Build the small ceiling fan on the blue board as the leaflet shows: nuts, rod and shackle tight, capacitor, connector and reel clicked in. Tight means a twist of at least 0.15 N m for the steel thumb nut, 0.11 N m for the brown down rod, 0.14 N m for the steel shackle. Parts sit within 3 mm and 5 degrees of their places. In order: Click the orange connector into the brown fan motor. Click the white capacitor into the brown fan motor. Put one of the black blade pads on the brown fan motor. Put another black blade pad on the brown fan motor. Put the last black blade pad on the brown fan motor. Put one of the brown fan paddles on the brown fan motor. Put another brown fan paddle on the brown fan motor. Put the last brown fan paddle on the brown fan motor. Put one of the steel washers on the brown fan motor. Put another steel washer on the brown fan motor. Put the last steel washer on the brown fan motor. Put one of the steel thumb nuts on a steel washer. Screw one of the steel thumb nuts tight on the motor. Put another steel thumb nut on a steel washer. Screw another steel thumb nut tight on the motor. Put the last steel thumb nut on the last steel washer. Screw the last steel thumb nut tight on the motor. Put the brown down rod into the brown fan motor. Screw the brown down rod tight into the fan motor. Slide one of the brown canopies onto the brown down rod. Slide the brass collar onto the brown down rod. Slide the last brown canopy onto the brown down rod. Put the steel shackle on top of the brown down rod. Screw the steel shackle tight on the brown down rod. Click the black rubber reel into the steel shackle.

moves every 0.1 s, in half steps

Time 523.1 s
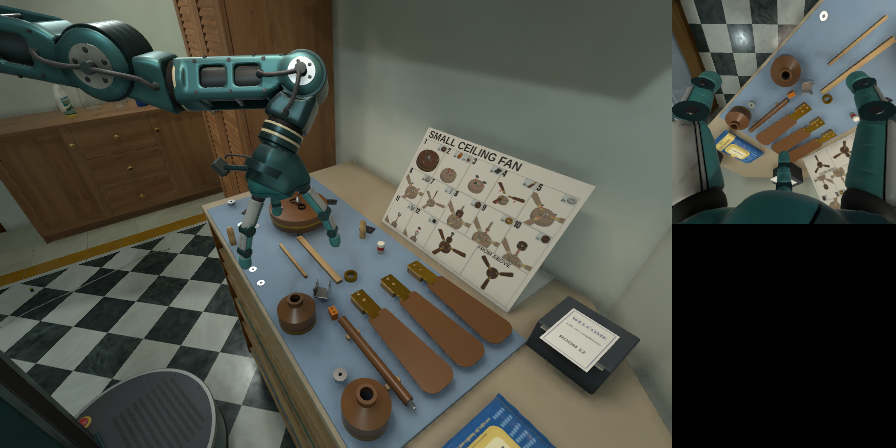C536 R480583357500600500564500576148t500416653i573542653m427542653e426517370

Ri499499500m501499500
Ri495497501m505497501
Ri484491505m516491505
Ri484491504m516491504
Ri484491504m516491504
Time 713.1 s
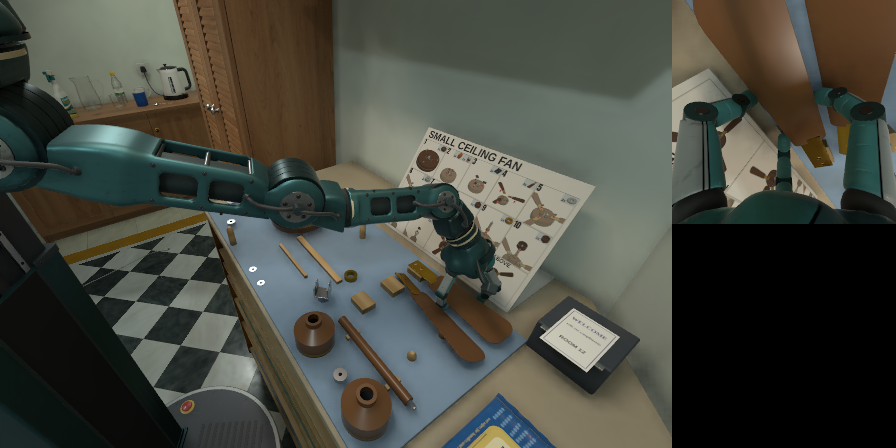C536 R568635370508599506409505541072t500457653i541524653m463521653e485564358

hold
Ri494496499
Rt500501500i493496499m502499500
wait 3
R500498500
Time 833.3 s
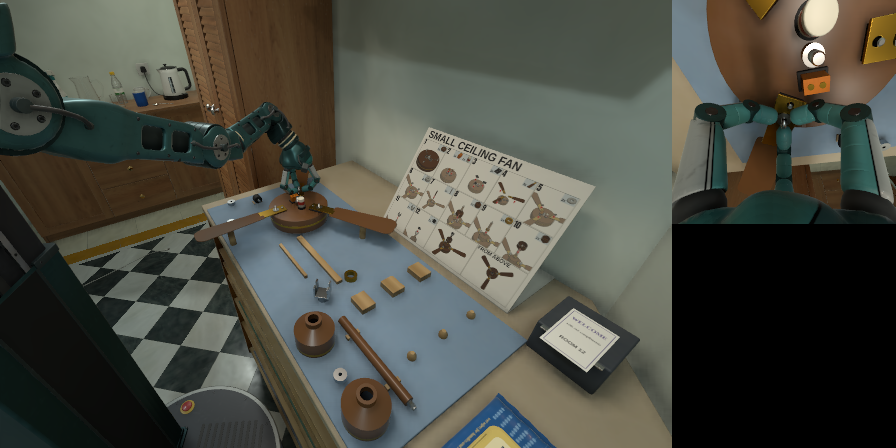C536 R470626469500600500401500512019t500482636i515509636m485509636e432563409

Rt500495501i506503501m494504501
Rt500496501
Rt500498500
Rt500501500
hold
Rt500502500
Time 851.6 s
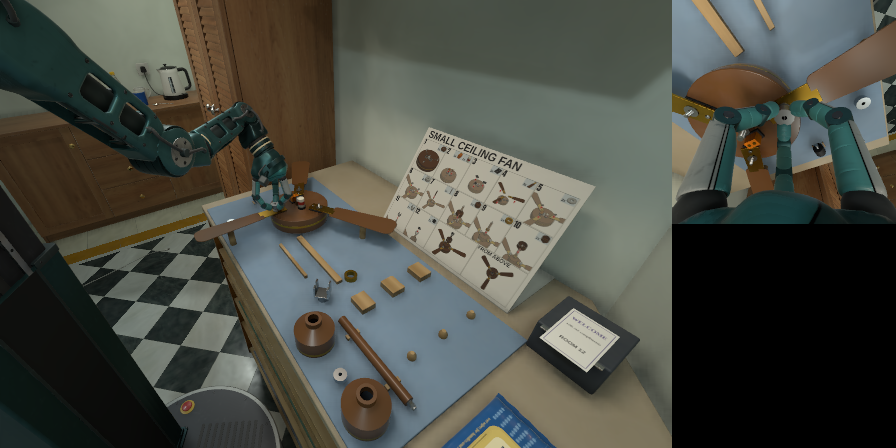C536 R456620441500600500417500555017t500484651i515508651m484509651e422556386

R498502500498610500500t499521488i472489483
R498502500500610500500t499521488i472489483m528483480
R498502500500610502500t499521488i473490483m528484480
R500500500500586502500t499521488i473490483
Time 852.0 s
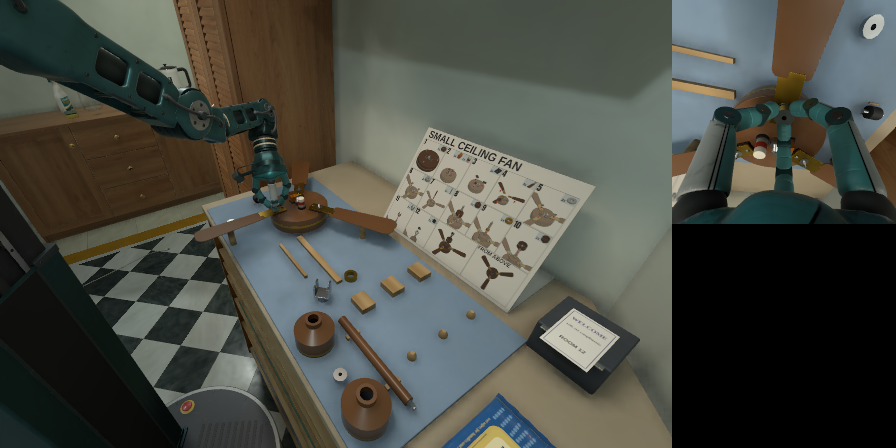C536 R456620441500600500481500598017t500485651i515508651m484509651e430544399

R500500500498542502500t499521488i473490483
R500500500498512500500t499519490i475491486m526485483
Rt499515492i479494489m522487486
Rt499514492i480495490
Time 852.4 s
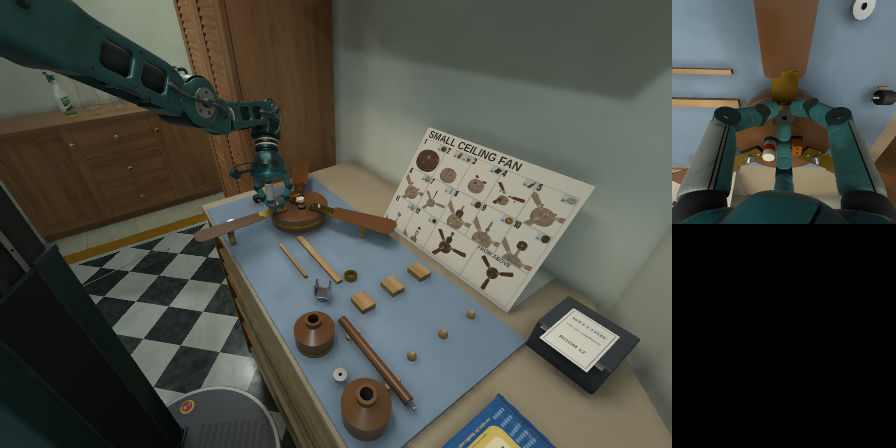C536 R456620441500600499492501600017t500484651i515509651m484509651e433539402

Rt499514493i480495490
Rt499507497i490497496m512493494
R500498502502496500500t500501500i499500500m501500500
R500498502502492500500t500499500i501500500m499500500
R500498502502490500500t500499500m499501500
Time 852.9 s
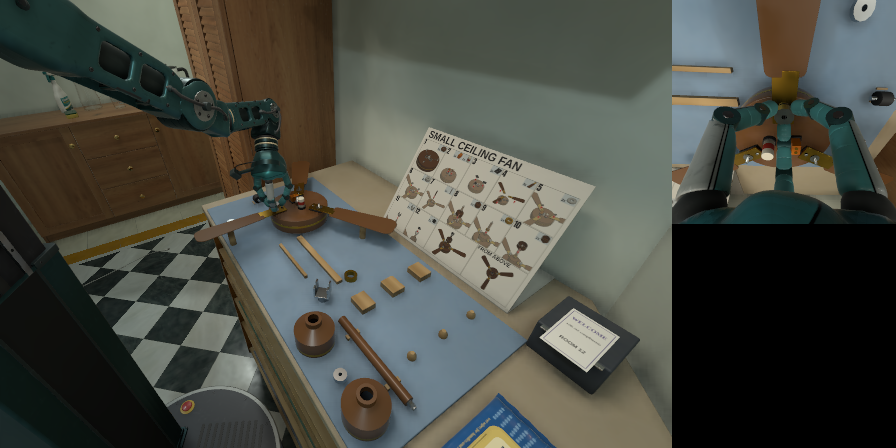C536 R456620441500600500489500599021t500482652i516509652m483510652e432540401

R500500502500466500500t500499499i501501499m499501499
R500500502500428498500t500498499i502501499m498501499
R500500502500402498500t500497499i503502500m497502500
R500498500500396500500m498501500
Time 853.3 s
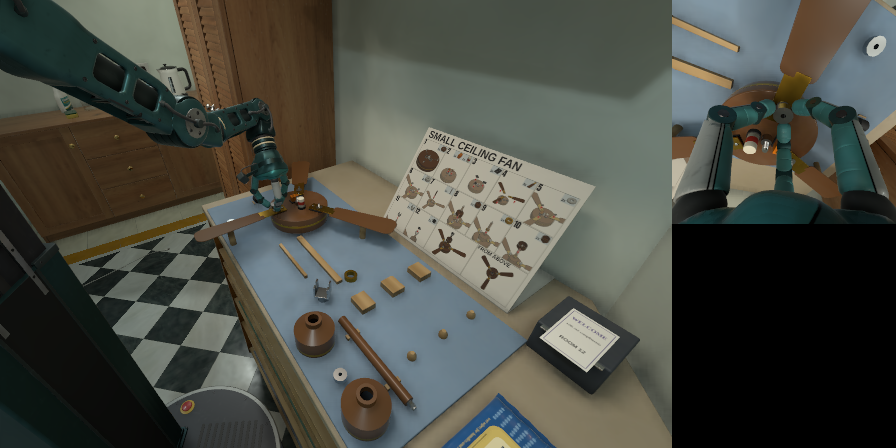C536 R456620442500600500447500585026t500479651i518510651m481511651e427548395

R500500498500394500500
R499500496500392498500t500498501m499500501
R499500496500392498500i502501501
R500500498500394500500t500498501m499501501
